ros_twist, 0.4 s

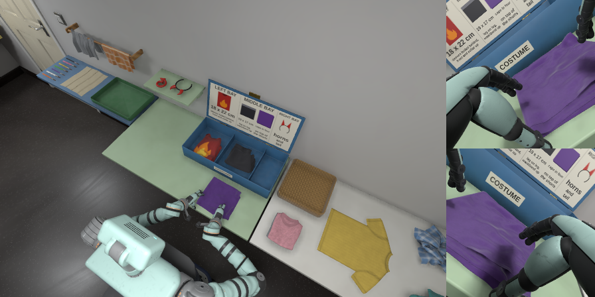R 458 -72 53, 29 21 -93, 95 0 30, 77, tips 13 -6 104, 18 84 105, 3 84 105. L 459 59 53, 29 -20 -94, -96 0 -30, 78, tips 12 6 105, 18 -85 105, 3 -85 105. Base. Camera 73 -324 1385, 48 28 -83, 51 -86 1

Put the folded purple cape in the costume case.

right_twist: {linear: {x: -0.004, y: -0.001, z: -0.041}, angular: {x: 0.00, y: 0.23, z: 0.00}}
right_gripper: {position: 0.080}
right_thumb: {thumb_x: 0.000, thumb_y: 0.000, thumb_z: 0.000}
right_index: {index_x: 0.000, index_y: 0.000, index_z: 0.000}
right_middle: {middle_x: 0.000, middle_y: 0.000, middle_z: 0.000}
left_twist: {linear: {x: -0.005, y: -0.001, z: -0.042}, angular: {x: 0.00, y: 0.23, z: 0.00}}
left_gripper: {position: 0.079}
left_thumb: {thumb_x: 0.000, thumb_y: 0.000, thumb_z: 0.000}
left_index: {index_x: 0.000, index_y: 0.000, index_z: 0.000}
left_middle: {middle_x: 0.000, middle_y: 0.000, middle_z: 0.000}
cmd_vel: {linear: {x: 0.000, y: 0.000}, angular: {z: 0.000}}
